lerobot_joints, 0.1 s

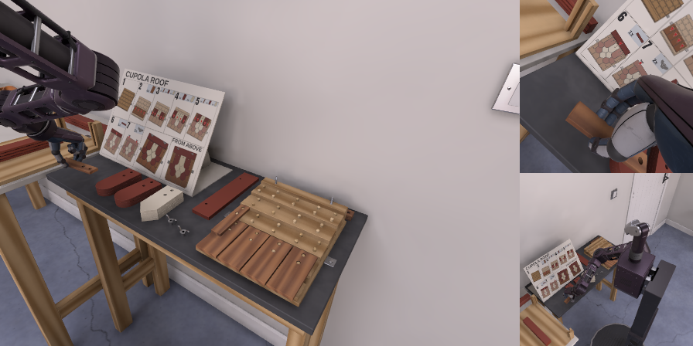R joints 55 2 -107 87 16 -81 107, 420 110 75, 2 1 -100, 100 -4 2, 22, tips 12 21 104, 20 55 105, 5 55 105, -8 35 47, -18 35 43. Torso joints 836. Base. Camera -57 -604 475, 82 29 -50, 36 -93 6
{"j1.pos": 55.2, "j2.pos": 2.0, "j3.pos": -107.2, "j4.pos": 86.8, "j5.pos": 16.4, "j6.pos": -81.0, "j7.pos": 106.9, "grip.pos": 27, "thumb_x.pos": 12.0, "thumb_y.pos": 20.6, "thumb_z.pos": 104.1, "index_x.pos": 19.8, "index_y.pos": 54.8, "index_z.pos": 105.0, "middle_x.pos": 4.9, "middle_y.pos": 54.8, "middle_z.pos": 104.8, "ring_x.pos": -8.1, "ring_y.pos": 35.0, "ring_z.pos": 47.4, "little_x.pos": -18.1, "little_y.pos": 34.5, "little_z.pos": 43.0, "t1.pos": 836.5, "forward.pos": 0.0, "left.pos": 0.0, "turn_left.pos": 0.0}

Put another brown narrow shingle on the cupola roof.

{"j1.pos": 63.9, "j2.pos": 11.7, "j3.pos": -113.1, "j4.pos": 104.3, "j5.pos": 19.2, "j6.pos": -80.6, "j7.pos": 108.2, "grip.pos": 9, "thumb_x.pos": 12.5, "thumb_y.pos": 32.5, "thumb_z.pos": 101.2, "index_x.pos": 19.3, "index_y.pos": 50.2, "index_z.pos": 103.8, "middle_x.pos": 4.7, "middle_y.pos": 49.1, "middle_z.pos": 102.8, "ring_x.pos": -8.6, "ring_y.pos": 35.6, "ring_z.pos": 46.7, "little_x.pos": -17.9, "little_y.pos": 35.1, "little_z.pos": 43.0, "t1.pos": 835.8, "forward.pos": 0.0, "left.pos": 0.0, "turn_left.pos": 0.0}
